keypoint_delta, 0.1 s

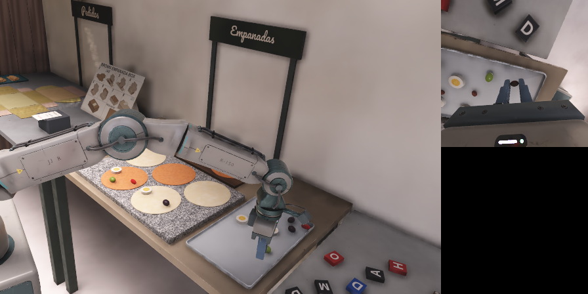R 163 611 694, 0 100 0, -36 0 -93, 18. Base. Camera 1489, 4 42 91, 100 -9 0

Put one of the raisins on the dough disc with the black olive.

R486492509497500497505500504
